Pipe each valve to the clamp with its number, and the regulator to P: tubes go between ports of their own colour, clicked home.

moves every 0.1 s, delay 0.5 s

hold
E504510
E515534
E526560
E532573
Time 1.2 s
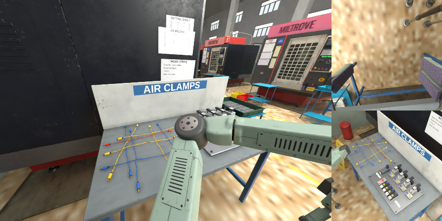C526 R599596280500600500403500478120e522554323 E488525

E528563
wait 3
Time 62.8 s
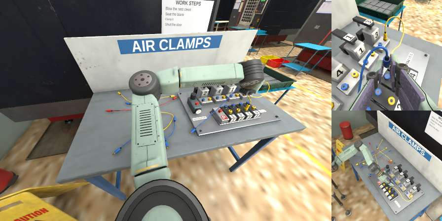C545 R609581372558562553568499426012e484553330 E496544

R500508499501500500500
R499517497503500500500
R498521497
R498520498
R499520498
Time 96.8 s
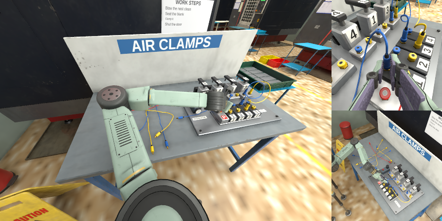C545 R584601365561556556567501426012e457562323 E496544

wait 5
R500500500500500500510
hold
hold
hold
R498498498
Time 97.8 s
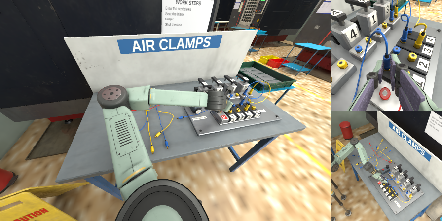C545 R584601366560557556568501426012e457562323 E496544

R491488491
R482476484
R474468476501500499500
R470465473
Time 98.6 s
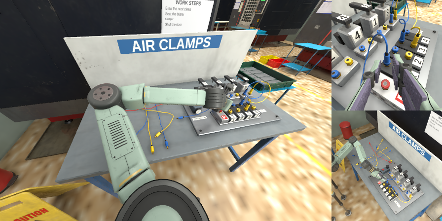C545 R579594361561556556568501426022e453559320 E496544

R472490498498498509500e489488482
R473496501497497516500e500488493
R477501503496497519500e509491504
R480504505495497520500e514493511
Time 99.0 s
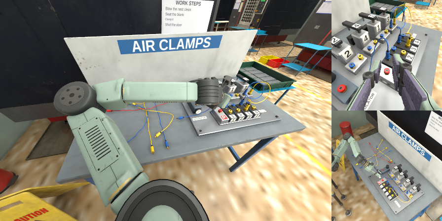C545 R568581353561555557568501426023e442551309 E496544

R482506505494498521500e519493515
R484506505493499521522e522498520
R485507506492500521500e525504524
R486508507491501521500e526500521
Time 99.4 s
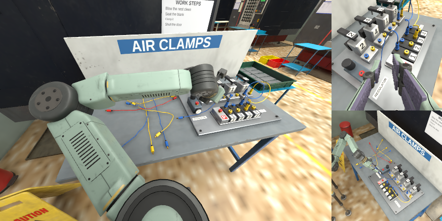C545 R557577352550566557569509428023e437547301 E496544

R486509507488503521500
R485510507486504522500
R484512508483506522500
R482514509480508521500
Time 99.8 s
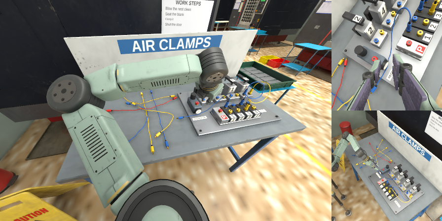C545 R549579354527582550566523428026e444545307 E496544

R480518510475511520500
R479521510473513518500e529505517
R481524509474513514500
R485524508479511509500
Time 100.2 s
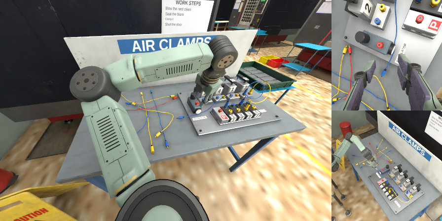C545 R543583357501594533554527420045e454543314 E496544

R490523505484508505500e513511509
R494519503489505503500e510502504
R498510501494503501500e505499501
R500503501
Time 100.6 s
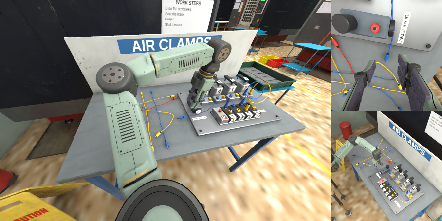C545 R534591361477597498534506406044e466543321 E496544

hold
hold
R494508497499505500479
R489516495497510501500
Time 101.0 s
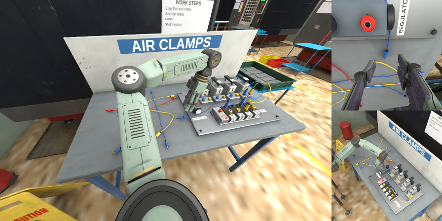C545 R530600362470593480524487404044e473547325 E496544

R488523494495513501500e494501498
R490525495494513501500e497498498
R493524497496509500500
R496520498
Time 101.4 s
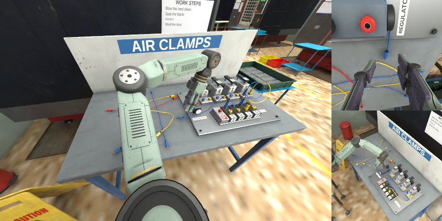C545 R530600363470593479522486404044e473547326 E496544

R498514499
R499509499
R499506500
R499504500500500500476
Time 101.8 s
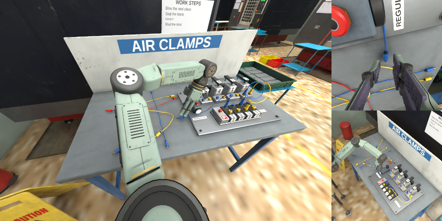C545 R525610360464591479505479402023e471548325 E496544

R500502500
hold
hold
hold
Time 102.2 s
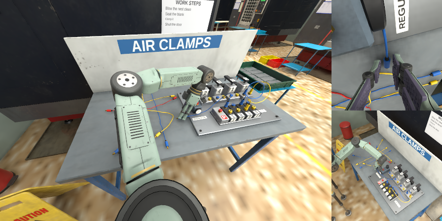C545 R524616360465591479504479402023e470551325 E496544

hold
R500499500
R500495500
R500489500
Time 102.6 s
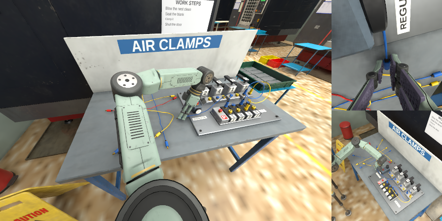C545 R524617360465591479504479402013e470551326 E496544

R500483500
R500480500
R500487500
R500496500
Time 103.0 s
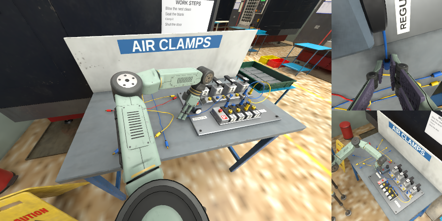C545 R524616360465591479504479402012e470551326 E496544

hold
hold
R505490487500499498500
R512478475500498496500
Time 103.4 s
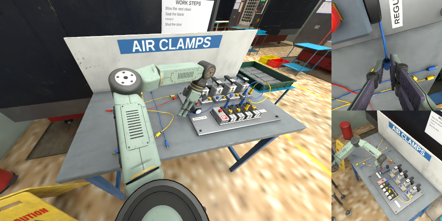C545 R524609360465591479504479402012e470548325 E496544

R521463470502497491500
R528454474504495486500
R533447484507492481500
R538445494511489477500e487490488
R541448507514485473500e486501493
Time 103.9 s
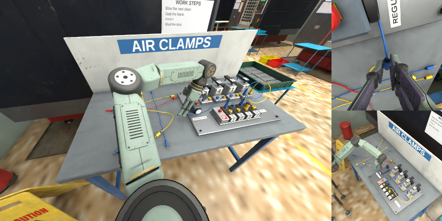C545 R525608358466591478504478402012e469547324 E496544

R542456517516482472500e488511500
R544464525517480471500e489518504
R544474530518479471500e490515502
R545482535518479471500e491512501
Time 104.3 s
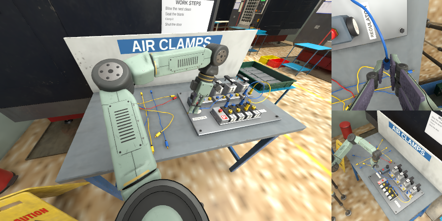C545 R536589348484597484507485401012e465539318 E496544

R545488539518480471500
R548494543518481471500
R551498544517483472500
R552501542513488478500
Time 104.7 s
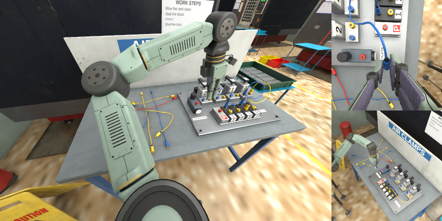C545 R554570353524597508529500404012e460541317 E496544

R554505542509493485500
R552514541505497492500
R549522538503498497500
R536528528
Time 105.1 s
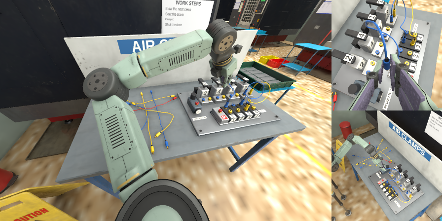C545 R573565370552575542558506418012e459546319 E496544

R523532518
R512529510
R505523504
R502513501
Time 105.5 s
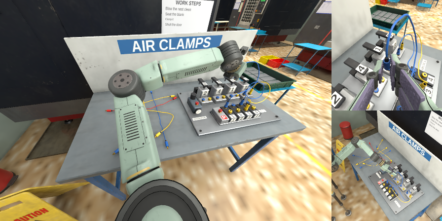C545 R595567388561556557568502426012e473551327 E496544

R500505500
hold
hold
hold
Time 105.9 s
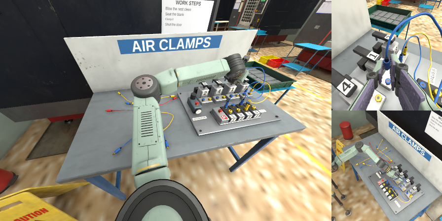C545 R606579396560554559568503427012e484557332 E496544

hold
R499509498501501499500
R499517497501501498500
R498522497
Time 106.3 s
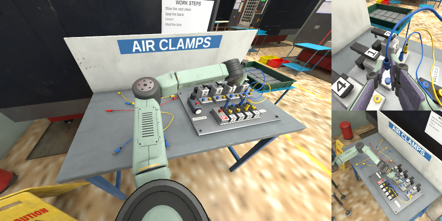C545 R607582397560554559568503427012e484559332 E496544

R497521498
R498521499
R500521499
R502517501
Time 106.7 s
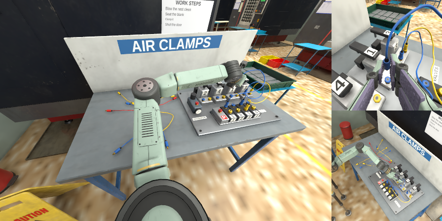C545 R606585396561553559568503427012e484560332 E496544

R502513502
R502509502
R502507501
R501508501
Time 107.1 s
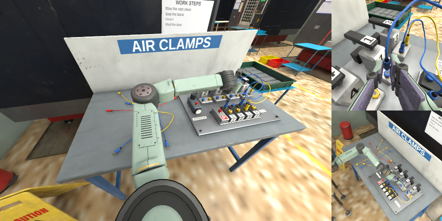C545 R606594395562553559568502427012e482566333 E496544

R500511500500499501500
R500515500498500502500
R500517500497500503500
R500517500
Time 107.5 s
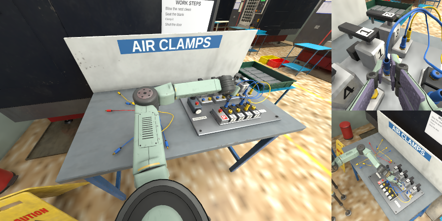C545 R606599396562553558568502427012e482569333 E496544

R500514500
R499505500499500501500
R499499500500500500500
R499498500500500499500
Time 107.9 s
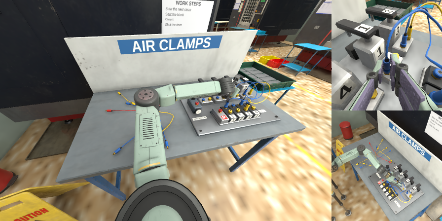C545 R607601396561553559568502427012e483571334 E496544

hold
hold
R500498500501500500510
hold
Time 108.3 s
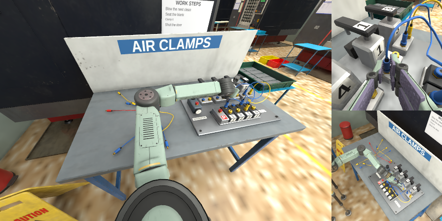C545 R607602396561553559568502427012e483572334 E496544

hold
hold
R499500499
R496495496
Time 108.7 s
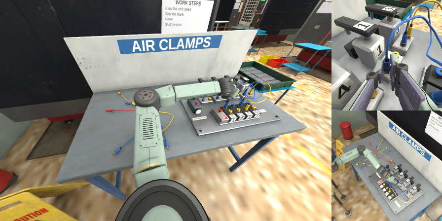C545 R607602396561553558568502427012e483572333 E496544

R492490492e491489497
R490488491e488488496
R488487489e488491496
R480479482
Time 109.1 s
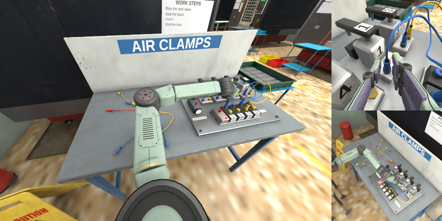C545 R607601396561553559568502427023e483572333 E496544

R472470474
R474467475
R481469482
R486472486
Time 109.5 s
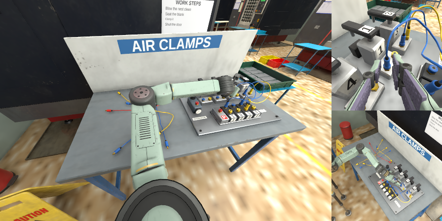C545 R603597393561553559568502427023e479568332 E496544

R484471486
R484471486
R484472486e486482488
R483471486
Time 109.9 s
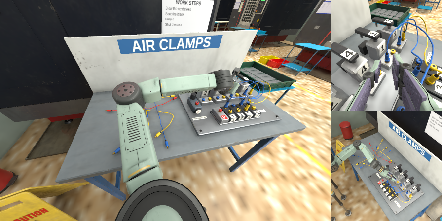C545 R593585383561552559568503427023e469562328 E496544

R482472486499499501500
R480473485497498504500
R478475484495496506500e495484490
R473483484493494509500e496492494
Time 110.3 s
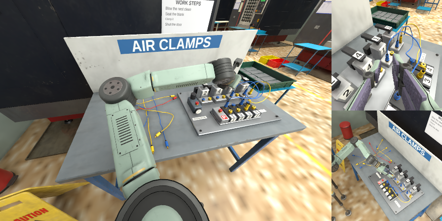C545 R586573377561552559568502427023e462555324 E496544

R468494485492493511500e495493494
R462505487489492513500e496499497
R458513488487491515522e496499497
R454520488482491518500e498494496
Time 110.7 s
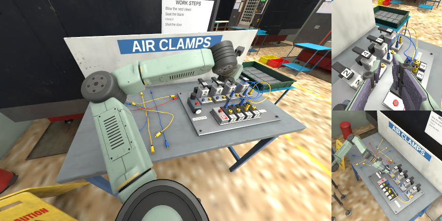C545 R578561370558556559570503428023e456547318 E496544

R450524487478491520500e500493497
R444528486474492521500e501497499
R441531487470493521500
R441533488468495518500
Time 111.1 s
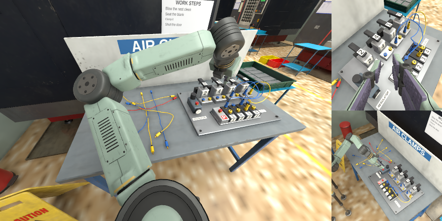C545 R564559364542572555576505435023e454545315 E496544

R442535489468497515500
R444537490470498511500e489508496
R448538490473500508500e487503491
R456537491478501505500e487501490
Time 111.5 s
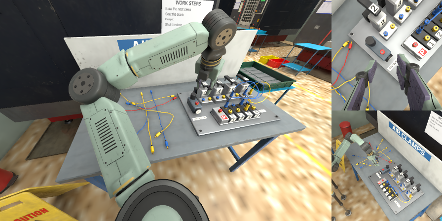C545 R542570358514594531581507442044e453543314 E496544

R466535493483501502500e490502493
R478529496489500501500
R489523498494500501500
R496513500497500501500
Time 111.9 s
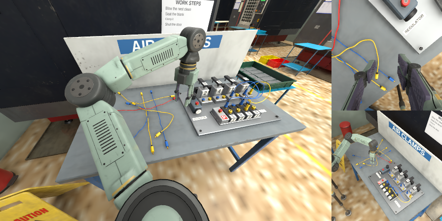C545 R518584353495599487583497444045e449547312 E496544

hold
hold
hold
R493503490498503501479
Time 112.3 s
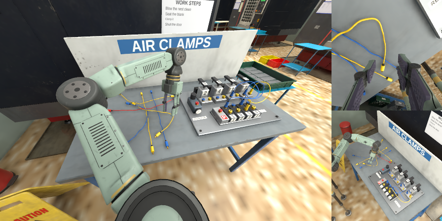C545 R505598350492594466582487445045e445548309 E496544

R485507480496506502500e490494488
R479510473494509502500e489488484
R478512471491510503500e489494487
R480518473490509503500e490505493
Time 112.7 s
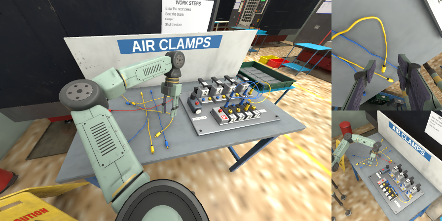C545 R505600350492593464583486445045e445550310 E496544

R483523477491507502500e492504494
R488522484495504501500e496495493
R493518490498502500500e497496495
R496515494
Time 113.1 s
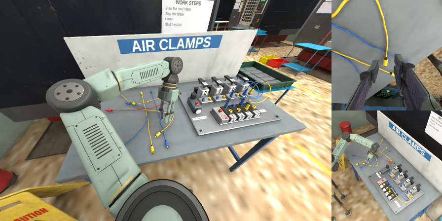C545 R498603341485590459577485438026e441548306 E496544

R498511497
R500507499
R500504500500500500476
hold
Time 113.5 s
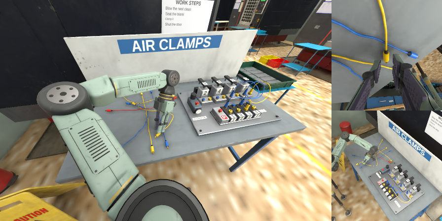C545 R492612333479585452572480433023e438548303 E496544

hold
hold
hold
hold
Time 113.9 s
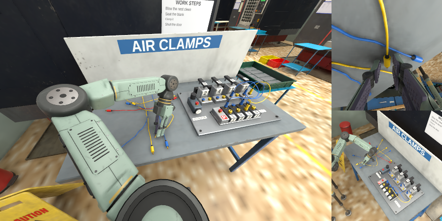C545 R491617331479585451571479433024e437549302 E496544

hold
hold
R500499500
R500495500
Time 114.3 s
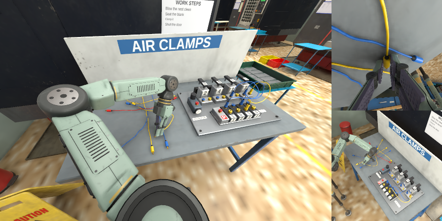C545 R491617331479585451571479433013e437549302 E496544

R500490500
R500483500
R500481500
R500487500
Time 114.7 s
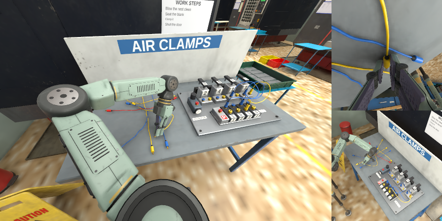C545 R491617331479585451571479433012e437549302 E496544

R500495500
R500500500
hold
hold
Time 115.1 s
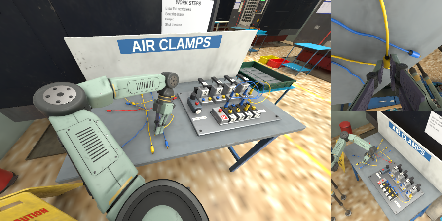C545 R491612331479585452571479433012e437547302 E496544

hold
R494486504504500502500
R485470509508500504500
R472461516513501507500
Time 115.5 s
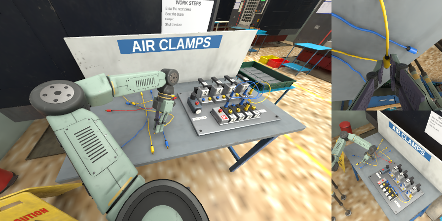C545 R491609331479585451571479433012e438546301 E496544

R460461521516503510500
R450467518516503510500
R443474511514503510500
R437483500511504508500
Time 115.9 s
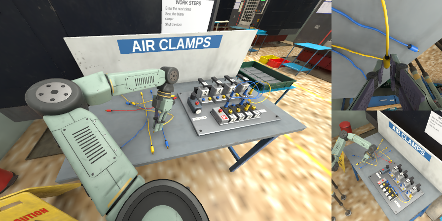C545 R489605333477586455572483432012e438544300 E496544

R437490490507504506500e476503454
R436497483503504504500e472518456
R437501480499504502500e475521459
R439507478495504500500e481518462
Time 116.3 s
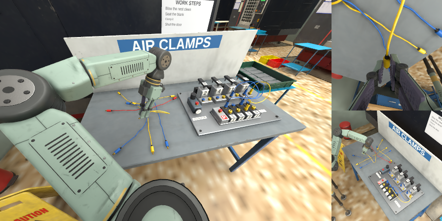C545 R471590340465590475570508429012e435534288 E496544

R441512477491504498500
R443521475488503496500e490513473
R448529476486503494500e493510481
R454538478483503492500e495510492
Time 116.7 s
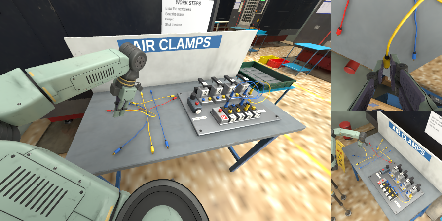C545 R444586335458589486565519426012e425535269 E496544

R459544479482503491500e495513501
R472541485487502493500e499505505
R483535490492501496500e500502505
R491526495e499504503
